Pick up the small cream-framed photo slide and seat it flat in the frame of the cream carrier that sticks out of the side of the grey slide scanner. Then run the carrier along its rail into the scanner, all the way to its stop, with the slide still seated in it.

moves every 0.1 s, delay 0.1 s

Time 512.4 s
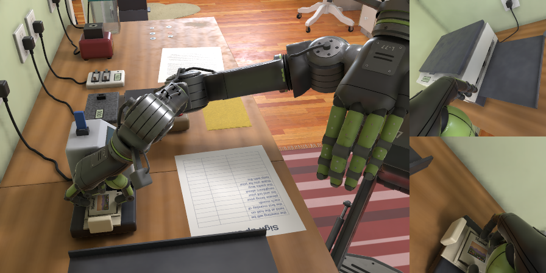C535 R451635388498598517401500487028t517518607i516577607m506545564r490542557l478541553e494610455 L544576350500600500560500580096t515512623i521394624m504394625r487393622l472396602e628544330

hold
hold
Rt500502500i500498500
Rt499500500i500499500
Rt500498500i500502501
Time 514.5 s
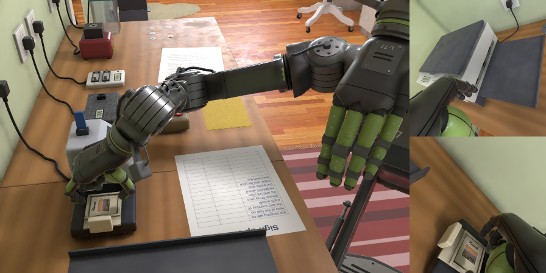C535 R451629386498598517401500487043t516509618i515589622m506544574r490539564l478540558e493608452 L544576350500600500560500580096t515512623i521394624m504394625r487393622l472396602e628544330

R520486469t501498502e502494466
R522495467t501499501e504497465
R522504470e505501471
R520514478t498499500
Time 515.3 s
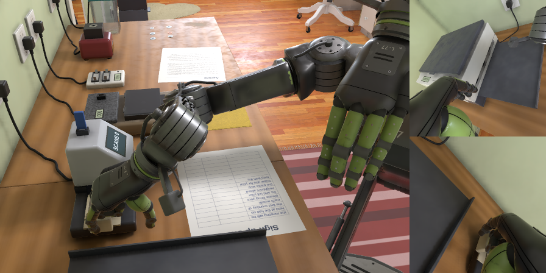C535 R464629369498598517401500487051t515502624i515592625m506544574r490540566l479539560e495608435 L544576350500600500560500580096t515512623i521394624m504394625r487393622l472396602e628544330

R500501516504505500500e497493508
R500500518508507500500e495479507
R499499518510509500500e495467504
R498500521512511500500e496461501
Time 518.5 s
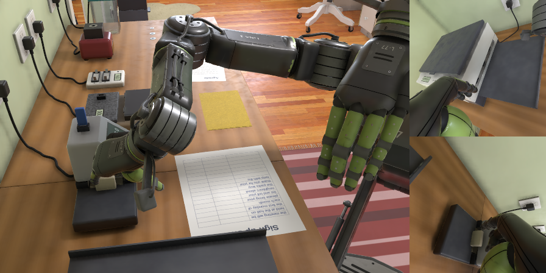C535 R464620386506590544401500514072t516488623i515608623m506544574r490540566l479539560e496572439 L544576350500600500560500580096t515512623i521394624m504394625r487393622l472396602e628544330

R512474492e510481487
R509483495e507489490
R505493498
hold
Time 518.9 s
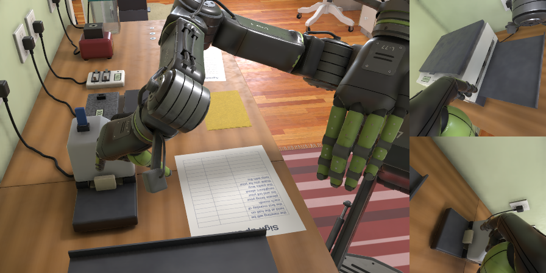C535 R468609382506590543401500513071t515488623i515606624m506544574r490540566l479539560e500561435 L544576350500600500560500580096t515512623i521394624m504394625r487393622l472396602e628544330

hold
hold
hold
R504501501
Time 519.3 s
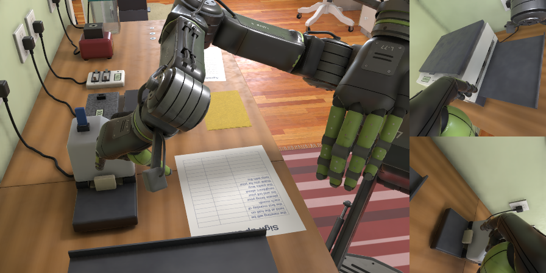C535 R468609382506590543401500513071t515488623i515606624m506544574r490540566l479539560e500561435 L544576350500600500560500580096t515512623i521394624m504394625r487393622l472396602e628544330

hold
hold
hold
hold
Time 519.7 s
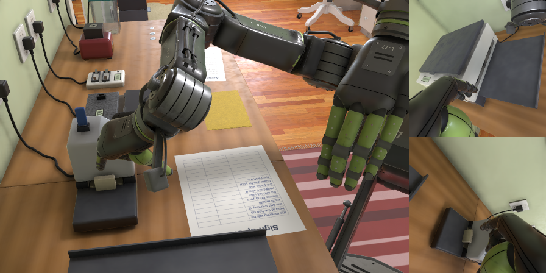C535 R469609382506590543401500513071t515488623i515606624m506544574r490540566l479539560e500561435 L544576350500600500560500580096t515512623i521394624m504394625r487393622l472396602e628544330

hold
hold
hold
hold
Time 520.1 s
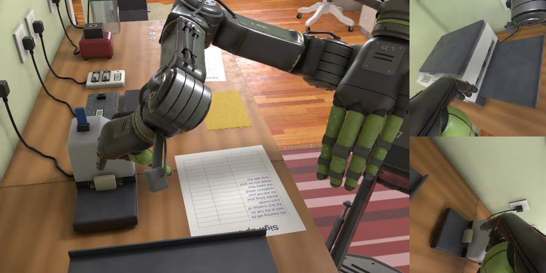C535 R469609382506590543401500513071t515488623i515606624m506544574r490540566l479539560e500561435 L544576350500600500560500580096t515512623i521394624m504394625r487393622l472396602e628544330

hold
hold
hold
hold
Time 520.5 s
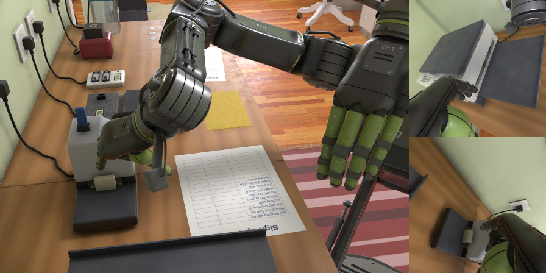C535 R469609382506590543401500513071t515488623i515606624m506544574r490540566l479539560e500561435 L544576350500600500560500580096t515512623i521394624m504394625r487393622l472396602e628544330

done
